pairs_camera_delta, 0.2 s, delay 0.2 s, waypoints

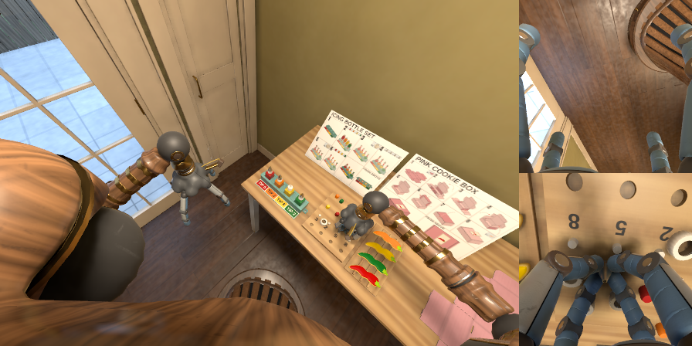R 411 262 912, 0 56 83, -11 -82 56, 14, tips 0 -17 179, 16 0 179, 0 16 179, -17 0 179. L -229 88 746, 0 56 83, 96 24 -16, 195, tips 0 110 179, 110 0 179, 0 -110 179, -110 0 179. Base. Camera 936, 0 -56 -83

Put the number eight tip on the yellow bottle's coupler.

R: position x=-10 y=-25 z=-19 rotation rx=+0.1 ry=-0.3 rz=-0.4 grip=-13 thumb thumb_x=+0 thumb_y=+6 thumb_z=-3 index index_x=-9 index_y=+0 index_z=-4 middle middle_x=+0 middle_y=-9 middle_z=-5 ring ring_x=+9 ring_y=+0 ring_z=-5 | L: position x=+0 y=+0 z=+0 rotation rx=+0.1 ry=+0.0 rz=+0.0 | base forward=+0 left=+0 turn_left=+0.0
